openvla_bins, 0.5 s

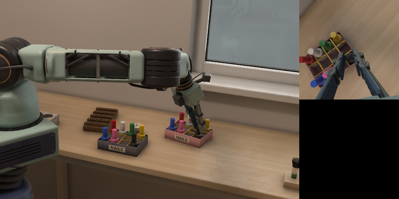R 175 90 1404, 33 76 56, 57 31 -76, 22. Camera 637, 4 -94 -34

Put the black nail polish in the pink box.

124 73 102 129 128 128 127
